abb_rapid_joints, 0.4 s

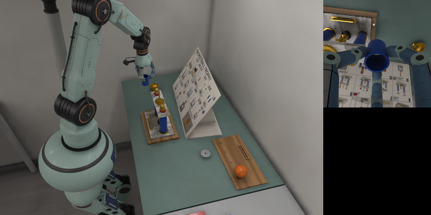R joints -46 17 113 -6 46 -16, 298 315 257, 0 1 -100, 41 91 1, 34, tips 0 -25 146, 21 12 146, -22 12 146. Torso joints 291. Base. Camera 173 -779 1010, 14 73 -66, 97 -22 -4
MoveAbsJ [-46.0,16.7,112.8,-6.2,45.6,-15.7], vmax, fine, tool0;
g_MoveTo 34.3;
Set_thumb [0.0,-25.4,146.0];
Set_index [21.3,12.1,146.4];
Set_middle [-22.3,12.5,146.0];
Set_torso [291.2];
Set_base [0.0,0.0,0.0];

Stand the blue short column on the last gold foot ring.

MoveAbsJ [-36.2,7.1,112.8,-5.2,54.8,-28.4], vmax, fine, tool0;
g_MoveTo 19.4;
Set_thumb [0.0,-16.3,142.7];
Set_index [7.8,4.8,140.4];
Set_middle [-9.2,5.4,140.2];
Set_base [0.0,0.1,0.0];
